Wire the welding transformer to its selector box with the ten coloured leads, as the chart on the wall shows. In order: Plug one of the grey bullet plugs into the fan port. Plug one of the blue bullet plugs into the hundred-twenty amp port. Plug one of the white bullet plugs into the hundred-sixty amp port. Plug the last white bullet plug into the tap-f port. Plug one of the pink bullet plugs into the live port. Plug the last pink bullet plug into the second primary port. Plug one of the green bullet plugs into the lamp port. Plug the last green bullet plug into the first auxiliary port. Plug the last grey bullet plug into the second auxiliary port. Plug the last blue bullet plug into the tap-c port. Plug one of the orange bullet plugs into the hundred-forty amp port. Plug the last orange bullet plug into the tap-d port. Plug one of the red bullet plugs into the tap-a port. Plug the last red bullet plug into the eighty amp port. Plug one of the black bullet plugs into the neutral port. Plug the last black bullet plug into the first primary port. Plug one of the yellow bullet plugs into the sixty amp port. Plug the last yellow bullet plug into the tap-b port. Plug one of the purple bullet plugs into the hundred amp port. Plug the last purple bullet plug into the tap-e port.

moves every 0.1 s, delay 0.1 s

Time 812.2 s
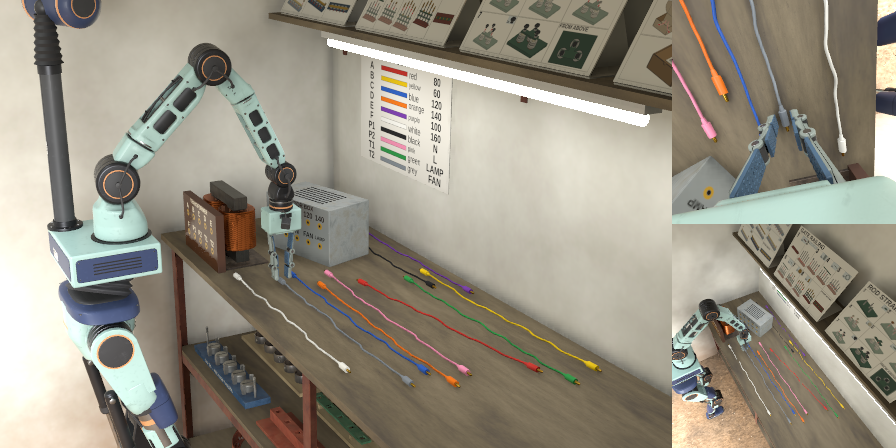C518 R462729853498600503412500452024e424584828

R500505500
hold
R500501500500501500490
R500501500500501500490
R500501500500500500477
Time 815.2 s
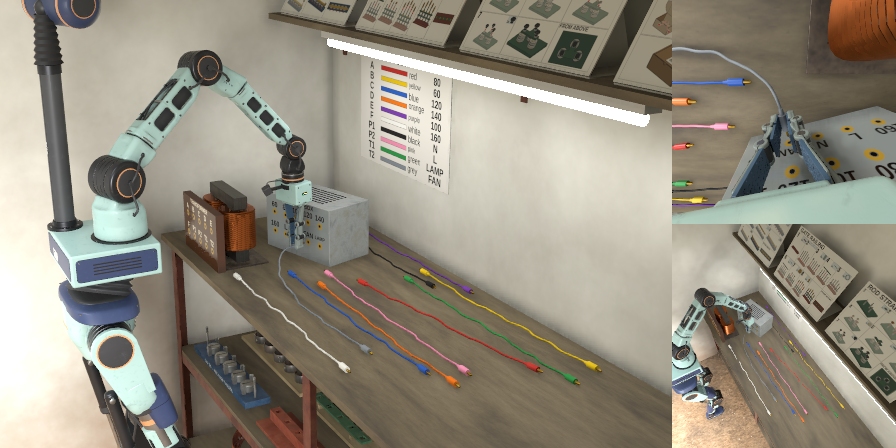C518 R469719892503600502431500573012e412589857

R500499500500501500500
hold
hold
hold
hold
R503501502500499500500
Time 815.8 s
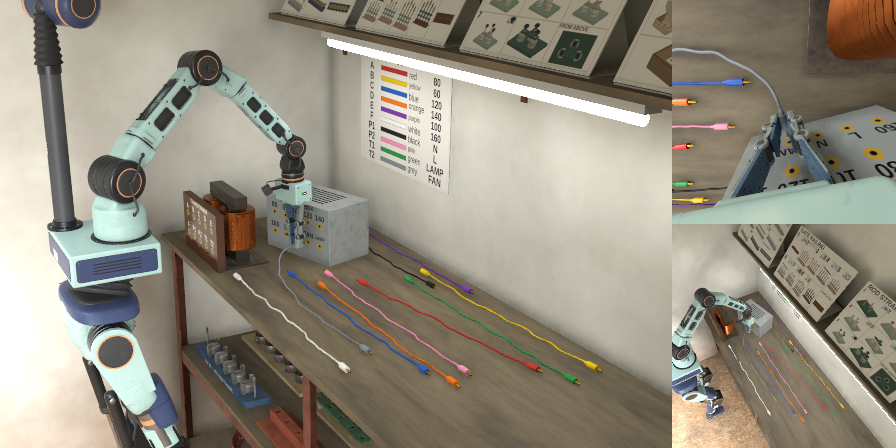C518 R469719892503600502432500573012e412589857

R507501504
R507501504500499501500
R505500504
R504500504
R504500504
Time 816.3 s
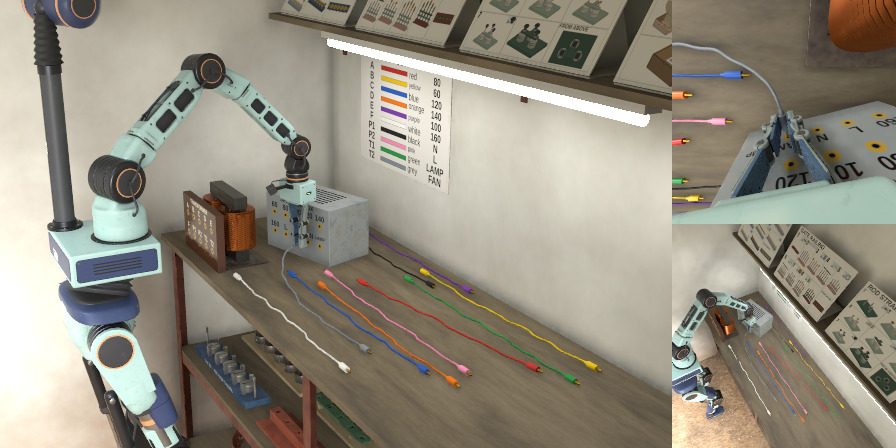C518 R472719894502600502431500572012e414592858

R503500502
hold
hold
R504500504
R507500507
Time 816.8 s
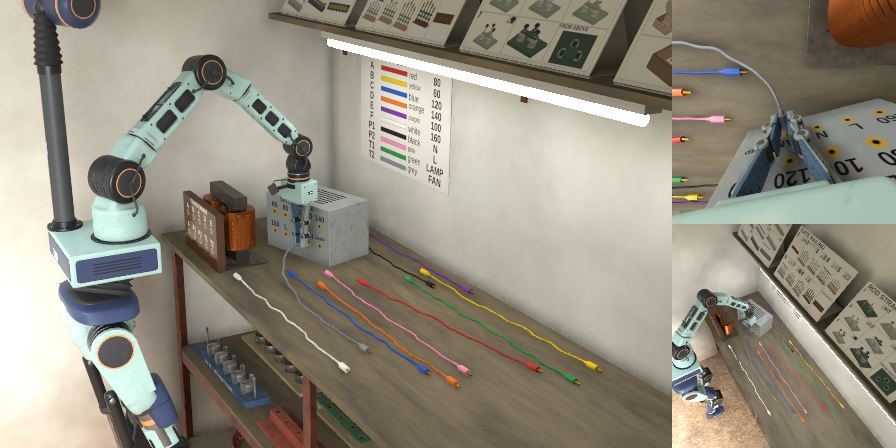C518 R473719895502600502431500572012e415593858

R510500509
R511500510
R509500508
R507500506
R504500503
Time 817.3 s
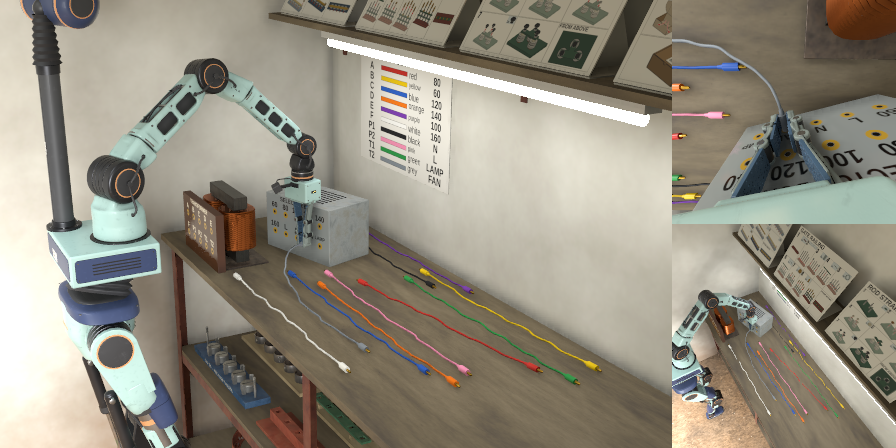C518 R475719897500600501431499572012e416595859

R500500500
R500500499
hold
R500500500
hold
R500500500500500499512
hold
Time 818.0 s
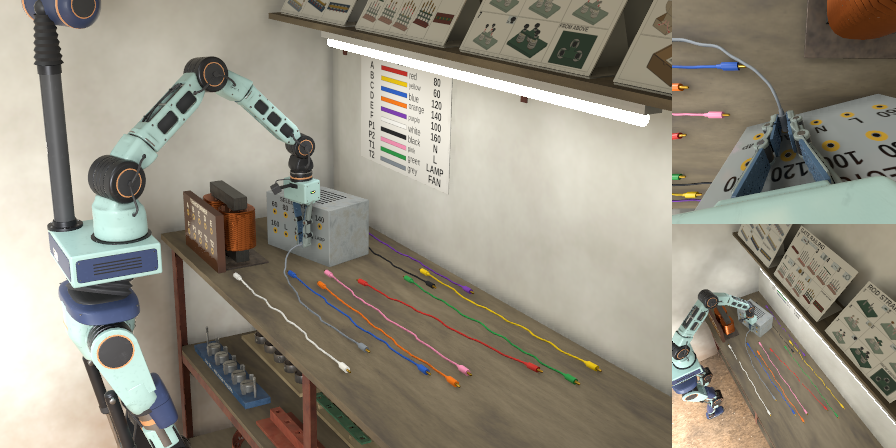C518 R474720897502600502431500572012e415594859

hold
hold
hold
hold
R498495498
R495488495
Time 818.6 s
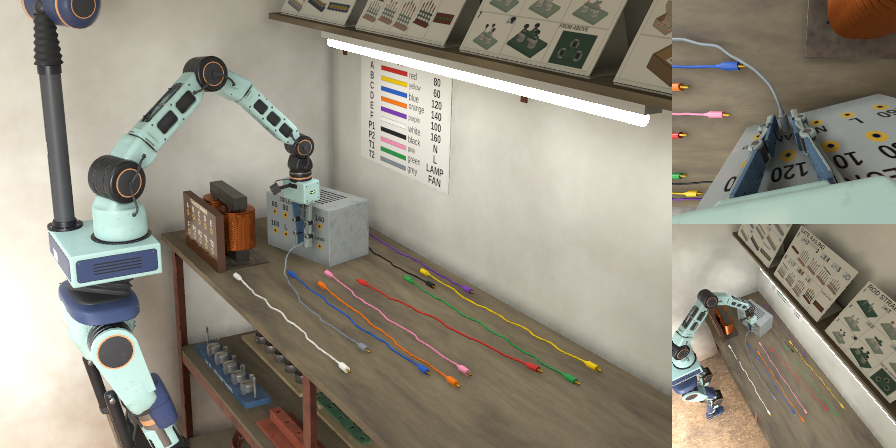C518 R474719896503600502431500572024e415593859

R491481489500495500500
R489478484500488500500
R491487480501479500500
R494499479501471500500
R495504479501468500500
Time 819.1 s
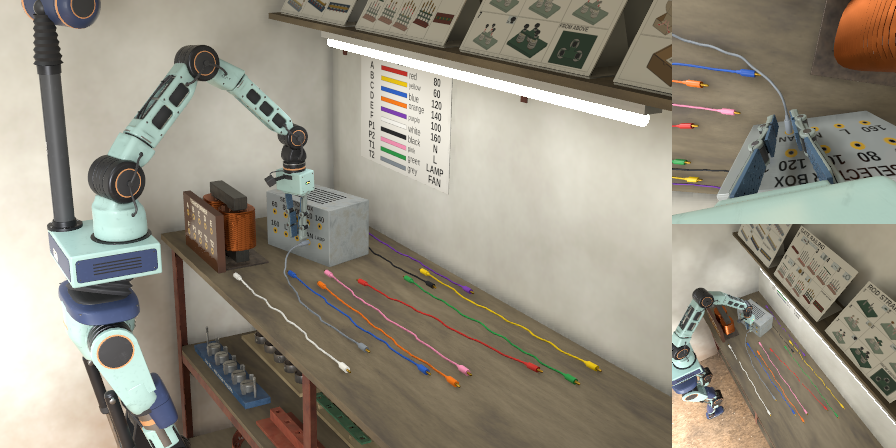C518 R470711889503600504416500554024e412584848

R494504478501468500500
R494503478501467500500
R494504478501467500500
R494505479501468500500
R493506479501468501500
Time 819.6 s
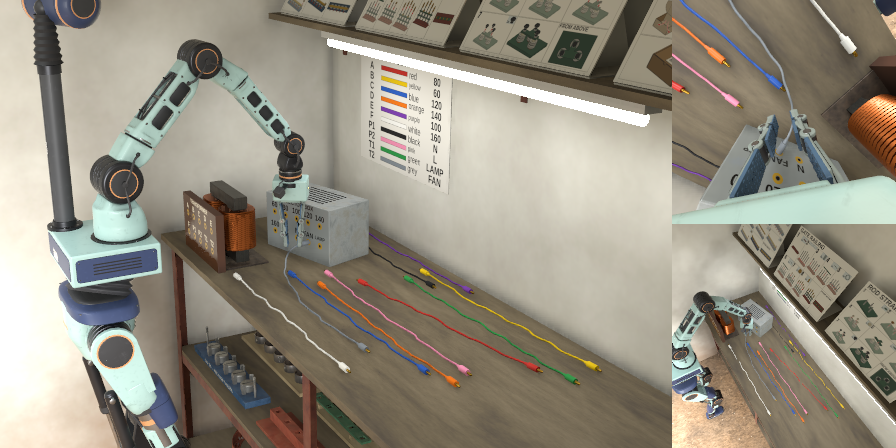C518 R467713877500600507400501495024e416580836

R495507482501472501500
R496508486501478501500
R496509492500485501500
R498508496500492500500
R499505499500497500500
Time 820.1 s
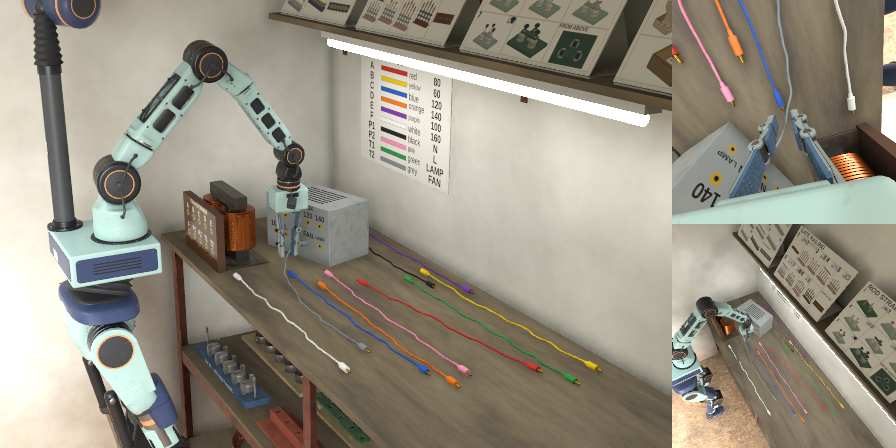C518 R465717869496600508410500456024e420581830

R500502499500499500500
hold
hold
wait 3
R502502498499500502500
R505505497498499504500
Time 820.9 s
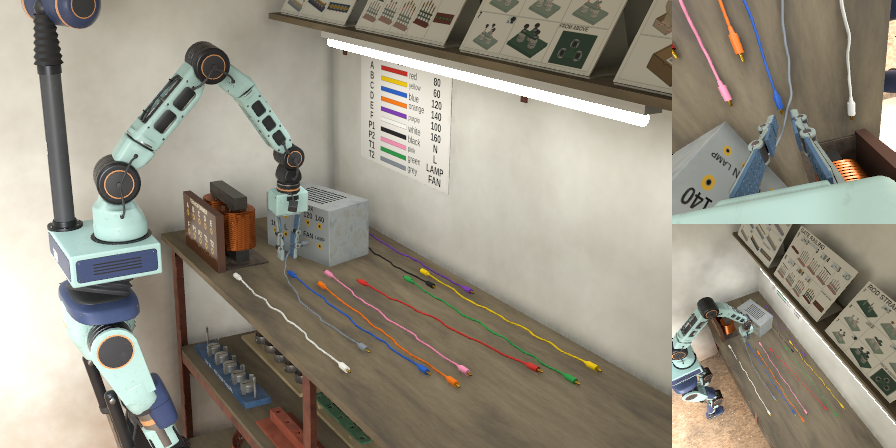C518 R465719869496600508412500453024e422582830

R509511494497499507500
R511515492495499508500
R509519493496499507500e519524510
R504521496497499505500e516521509
R500518498e511514506
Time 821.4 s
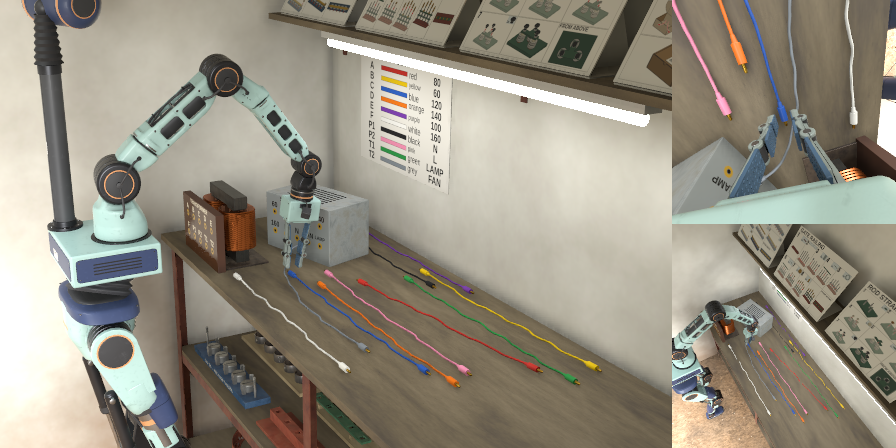C518 R469726866483599501413486452024e431593833

R499512500
R499506500
R499502500500500500500
hold
R499502499500500500493
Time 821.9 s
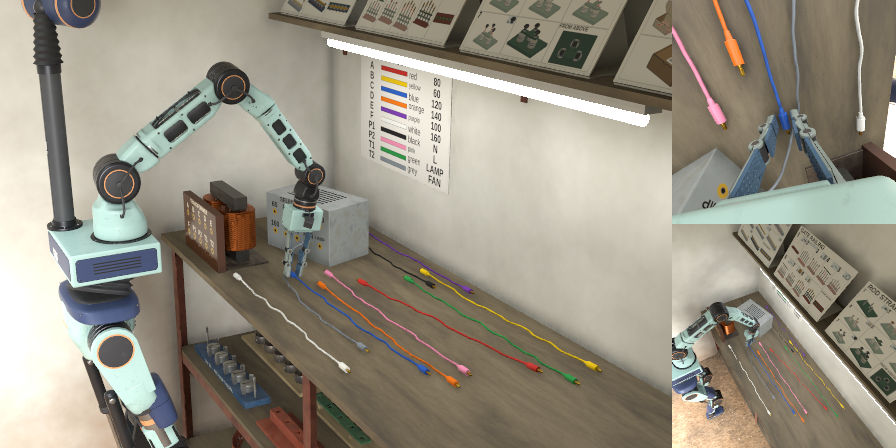C518 R469730866482598500414485452024e433595834

hold
R499502499
R500501500
R500501500500500501483
hold
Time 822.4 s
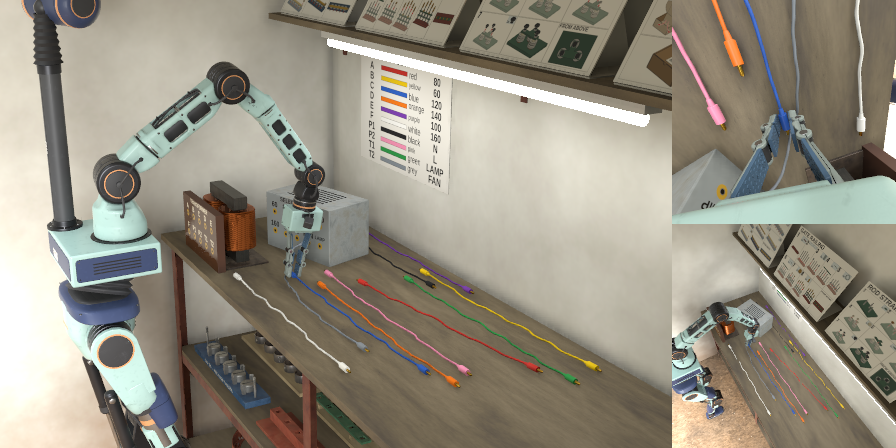C518 R469731866483598500414485452015e433595834

R500501500500500500500
hold
hold
hold
R501495500500501500500
R501486500500503500500
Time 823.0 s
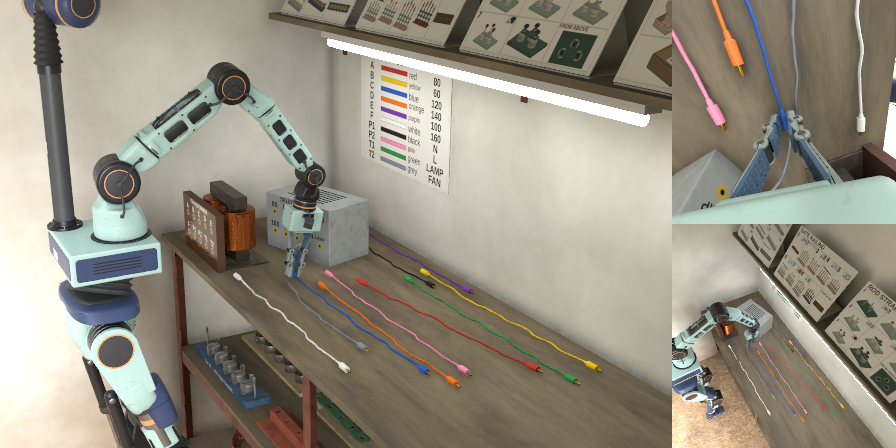C518 R469731866482598500414484452013e433595834

R503472502500507500500
R504463506500512499500
R502465512501521498500
R499472519501529497500
R498479522500532496500
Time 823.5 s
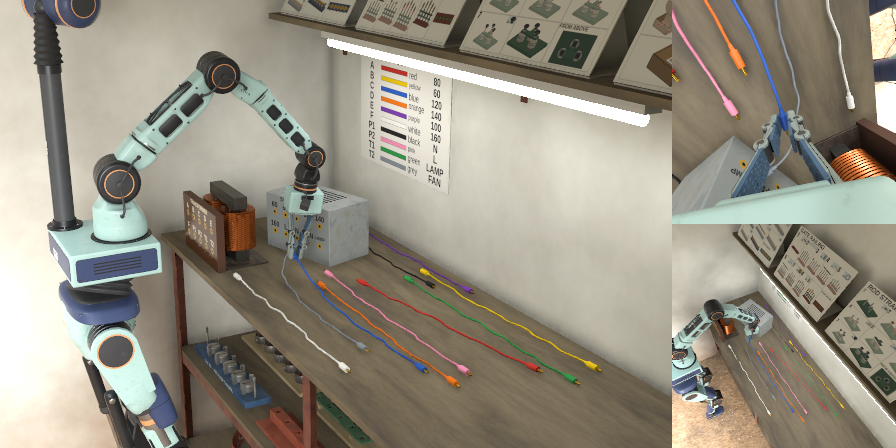C518 R470715869485599505404487476013e424585833

R498483523500533496500
R498485523500533496500
R498486522499532496500
R498487523498533496500
R499488523498532496500
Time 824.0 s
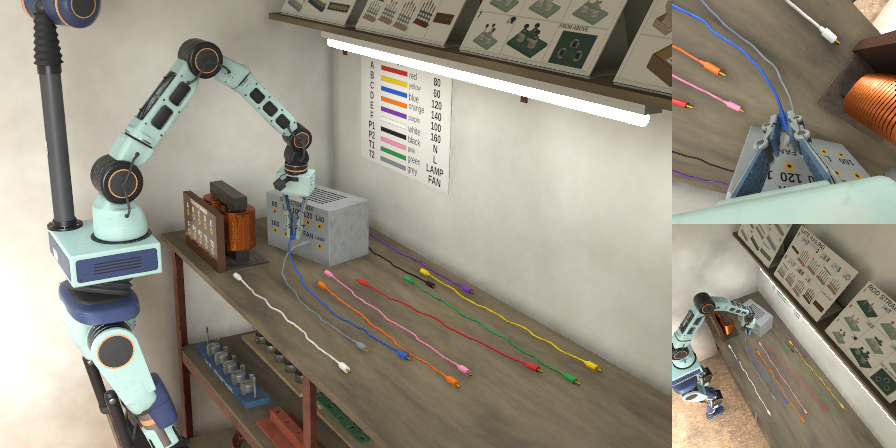C518 R469706881498599510407494537013e412579840

R501491521498527497500
R502495518498522497500
R503500514499515498500
R504503509499508499500
R503503504500504500500
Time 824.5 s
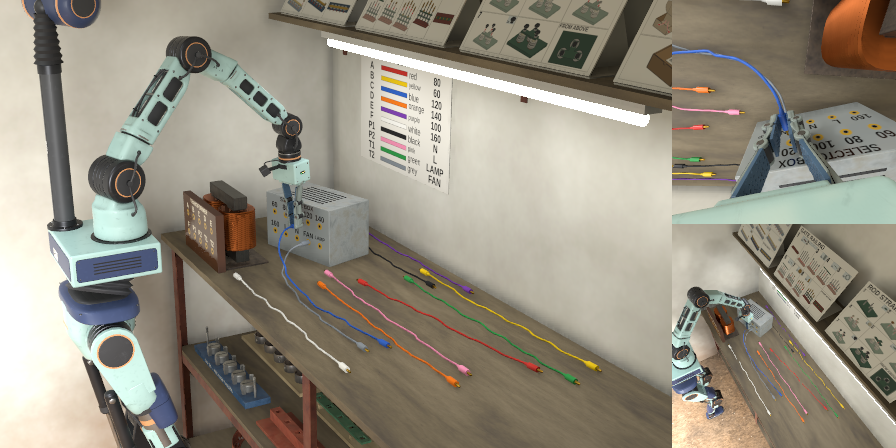C518 R469703891506600506428500570013e407579848

R502502502
hold
hold
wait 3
R501500502
R503500504
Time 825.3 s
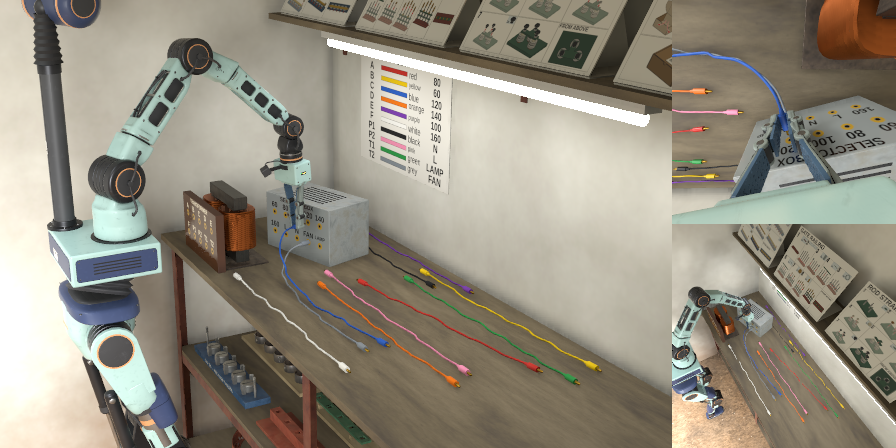C518 R470704892506600506431500572013e408581849

R504500505
R504500504
R505500504
R505500504
hold
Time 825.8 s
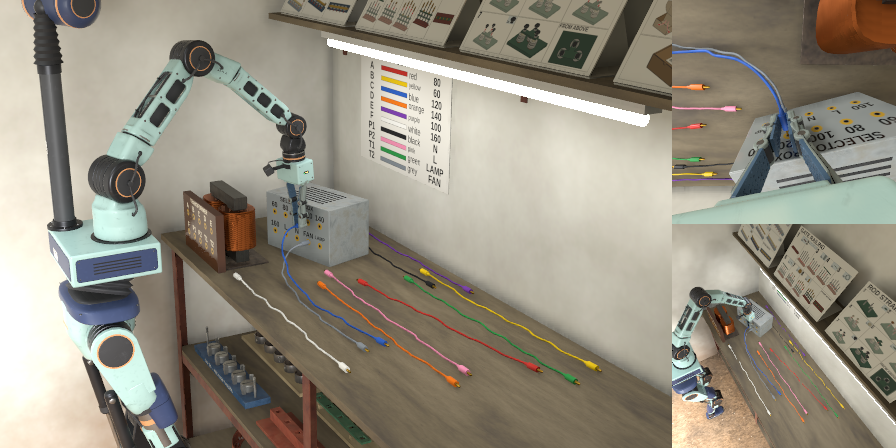C518 R472704894506600506431500572013e409582850

hold
R501501501500500499500
hold
hold
R504500504
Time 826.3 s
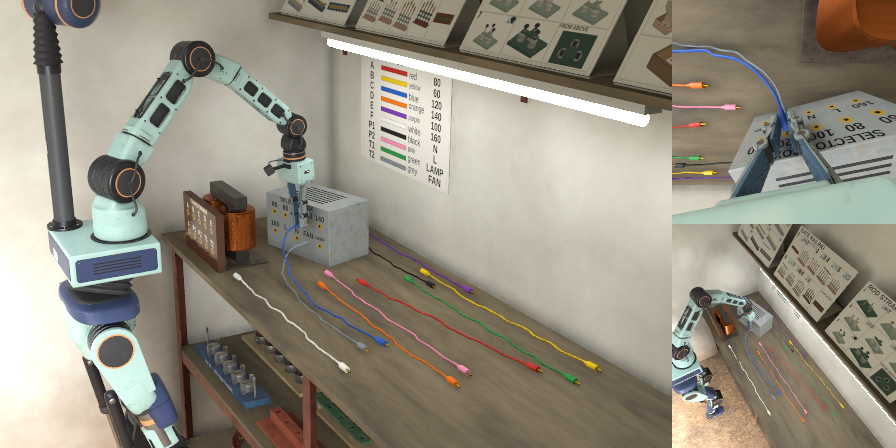C518 R472704895506600506431500572013e409582851

R508500508
R511500511
R512500511
R511501511
R509501509
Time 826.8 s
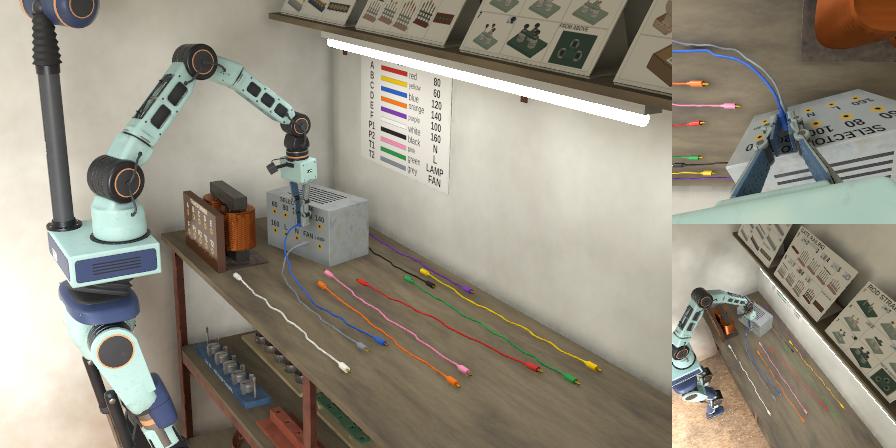C518 R474704896505600504431500572013e411585853

R503501504
R500501500
hold
R500500500
hold
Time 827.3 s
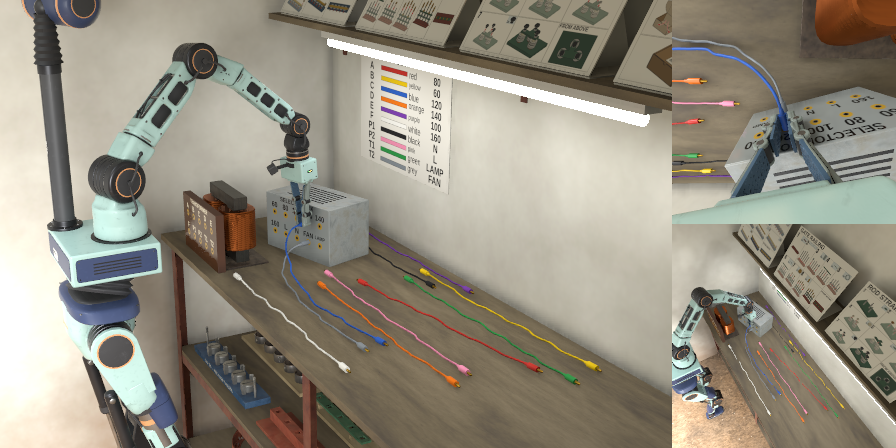C518 R474704896506600506431500572013e410584852

hold
R500500500500500500512
hold
hold
hold
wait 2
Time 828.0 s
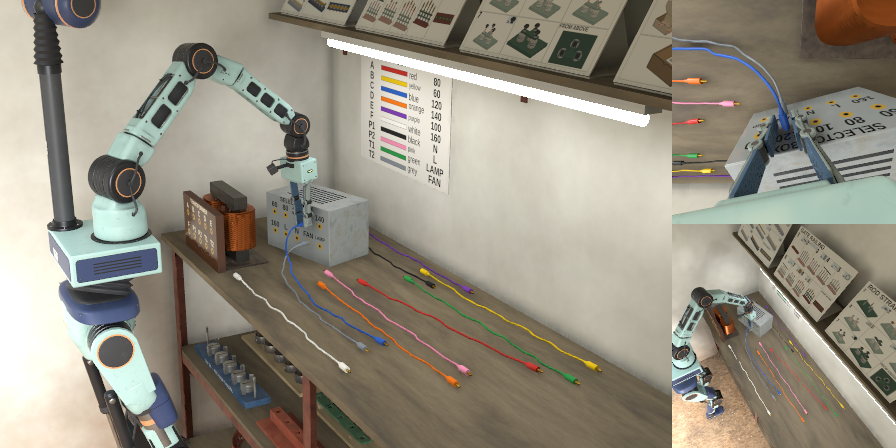C518 R474704896506600506431500572025e410584852

R497495498
R494489495500499500500e490492496
R485483489500494500500
R475484483500487501500
R467494478499477501500
R462506476499470501500
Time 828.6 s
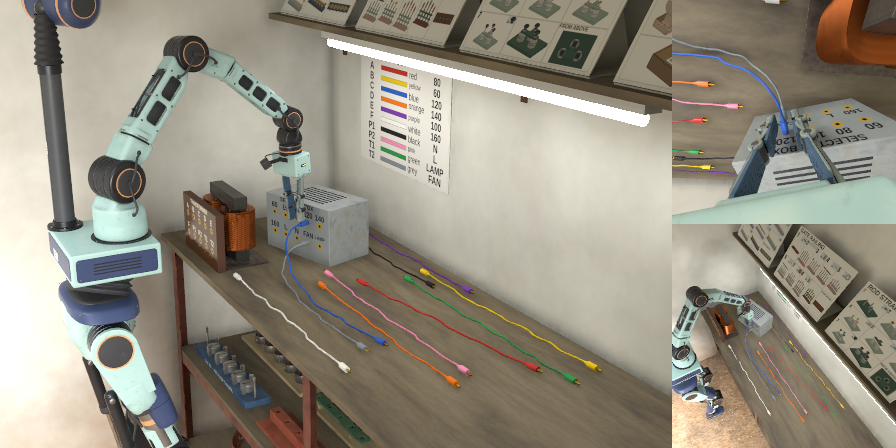C518 R468698892505600506424500565025e404578846

R459512475498466501500
R459512475498466501500
R460513476498467501500
R459514475498466501500
R461515476499467501500
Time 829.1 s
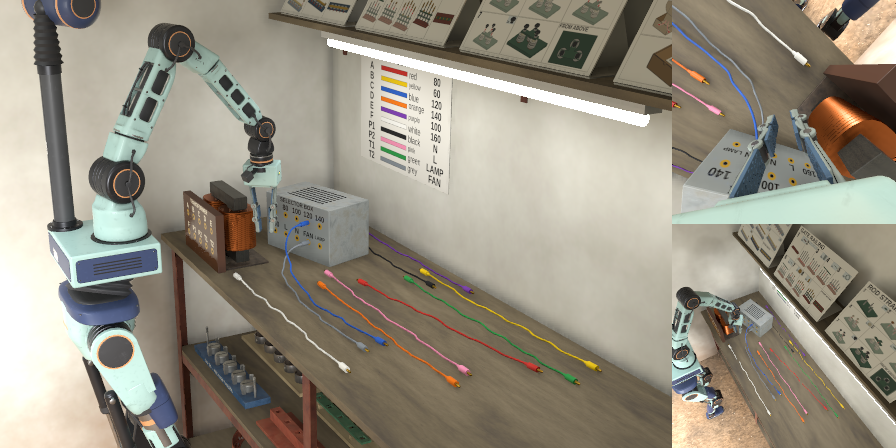C518 R446703878501600506400501509025e398570835

R463518477499469501500
R467523480498473501500
R475524486498479501500
R485521492499488501500
R493515496500495500500
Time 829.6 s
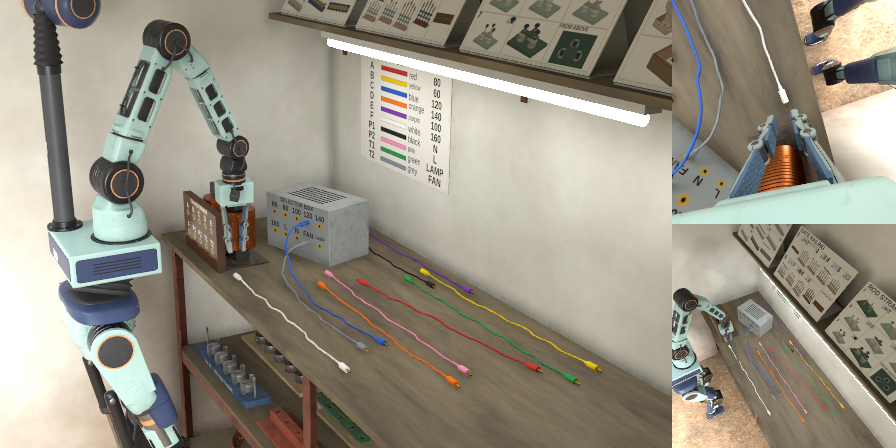C518 R427715866498600503411500455025e399569832

R499508499
R500504500
hold
hold
R500500500
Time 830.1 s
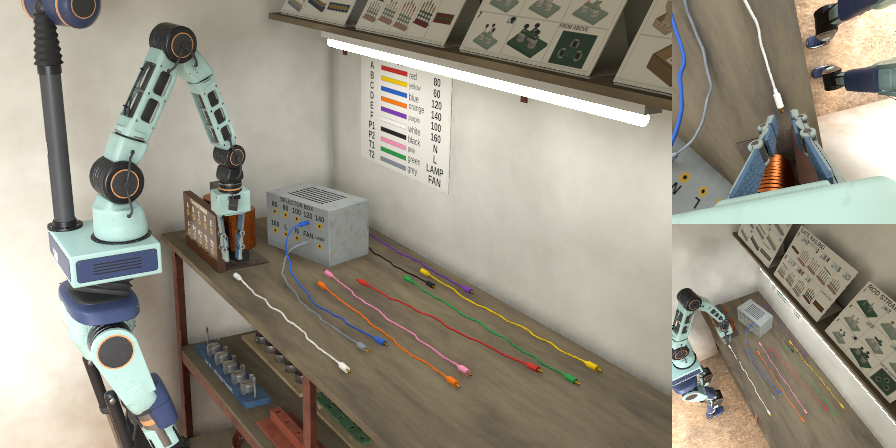C518 R426718866499600503411500453025e400570834

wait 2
R501503498
R504507495
R507513490500499500500
R510518488
R507521490500499501500
R504521495
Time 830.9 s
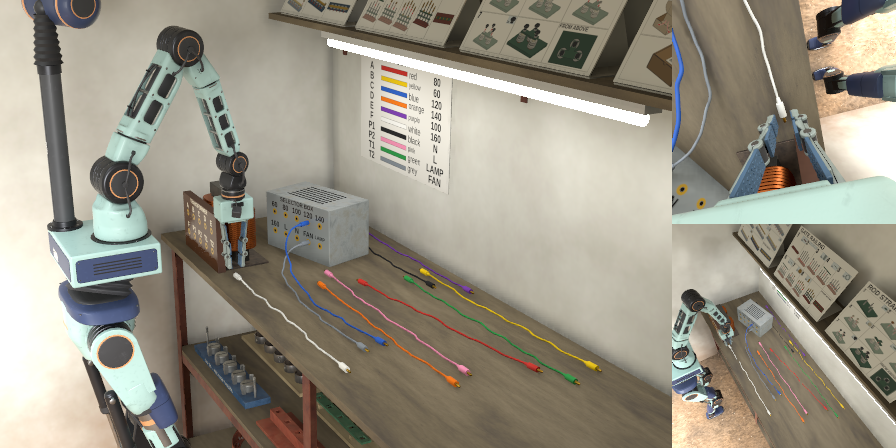C518 R430725862498600503412500453025e408575835

R502517498
R501511499
R500505500500500499500
hold
R500501501500500500475
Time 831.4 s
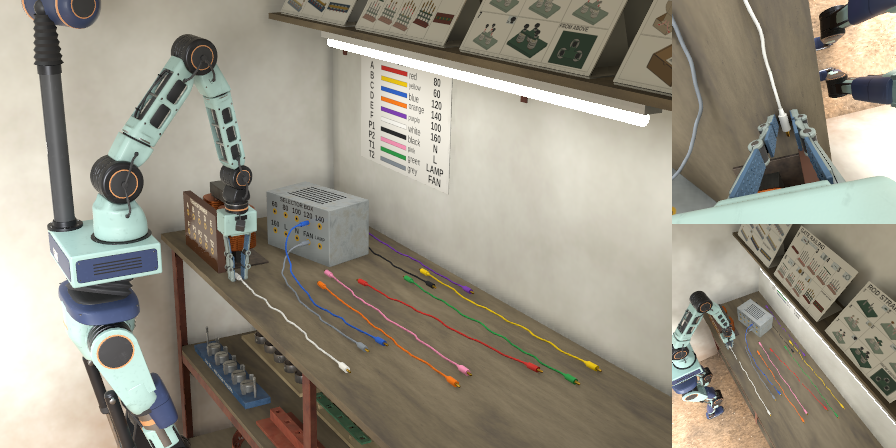C518 R430731861498600503412500452025e412578838

hold
hold
hold
R499500500
hold
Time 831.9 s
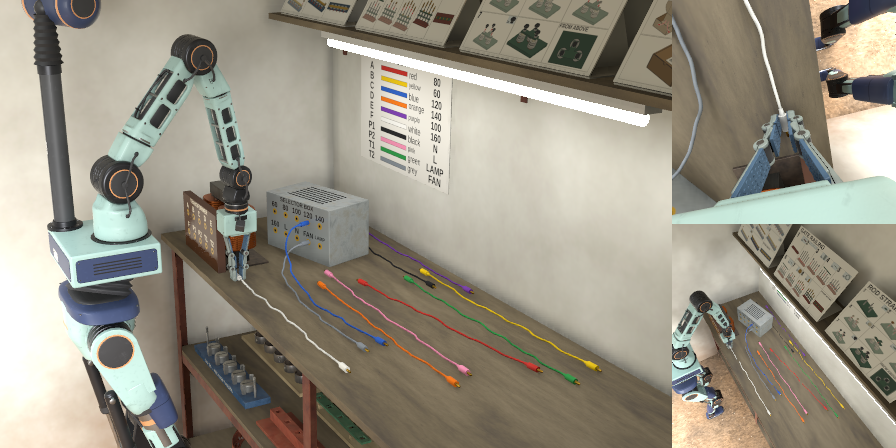C518 R430731861498600503412500452012e412578838

hold
hold
R500494500500501500500
R501486500500502500500
R503473501500505500500
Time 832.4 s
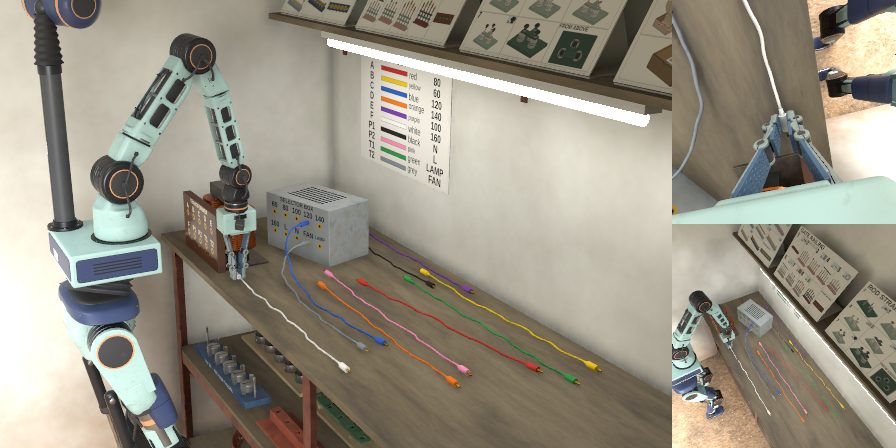C518 R430729861498600503412500453012e411577837

R507462503500508500500
R517455507500510500500
R528450512500513500500
R537454516499515501500e487493496
R544460520499516501500e498500504
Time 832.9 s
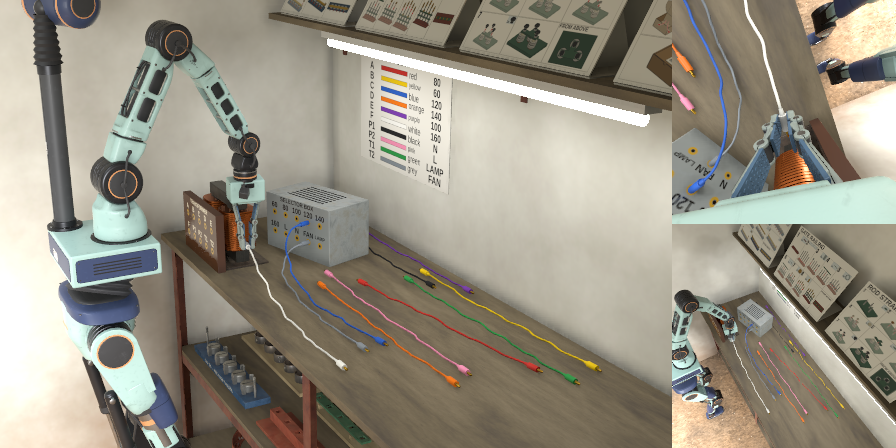C518 R439707865499600504405500470012e399568828

R549469523500518500500e510506510
R553478524500520499500
R553488530500523499500
R544496537500526499500
R518500545500528499500
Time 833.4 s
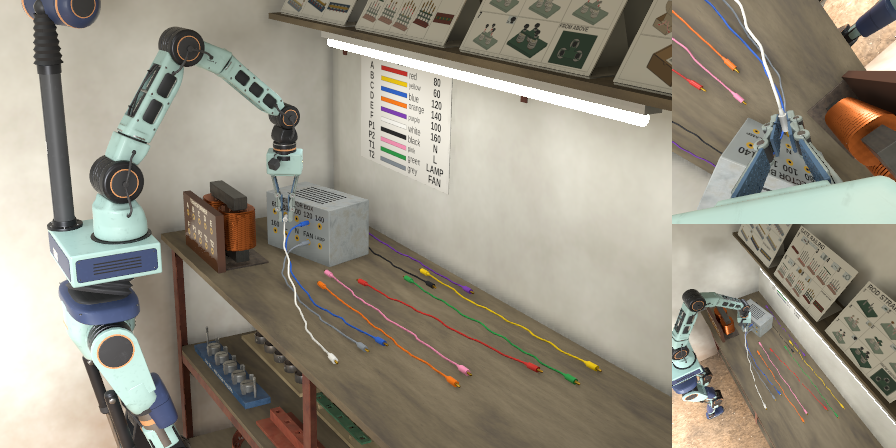C518 R468694881499600503401499513012e407575838

R491500551500529498500
R469500550500527498500
R459501547501525499500
R459505544501522500500
R463510541500520500500
